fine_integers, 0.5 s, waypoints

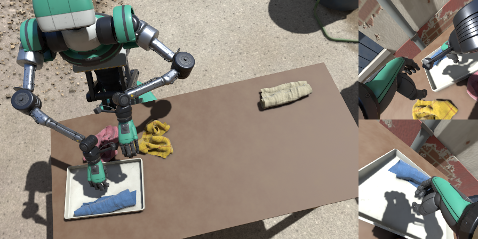R 654 8 849, 3 0 -100, 100 -1 3, 24, tips 15 28 124, 21 67 125, 4 68 125, -13 68 122, -27 70 109. L 561 147 985, 17 -1 -99, -99 1 -17, 62, tips 15 -8 124, 21 -85 125, 4 -85 125, -13 -86 121, -27 -85 110. Base. Camera 1014 395 2154, -42 -1 -91, 12 99 -7
65434,825,84865,22153,21970,363,2397,1521,2818,12380,2078,6675,12522,421,6755,12500,-1252,6758,12171,-2749,7003,10914,56137,14737,98451,-21251,21447,-1858,6169,1470,-844,12406,2103,-8514,12506,373,-8513,12540,-1281,-8588,12150,-2676,-8477,11040,0,0,0

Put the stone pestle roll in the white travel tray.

57556,3495,85830,22221,21775,424,2676,1526,2657,12371,2078,6775,12522,421,6695,12578,-1254,6755,12172,-2742,7025,10914,56122,14741,98444,-21250,21443,-1856,6154,1470,-820,12408,2103,-8550,12505,378,-8555,12540,-1278,-8605,12151,-2751,-8911,10881,-10,-7,0
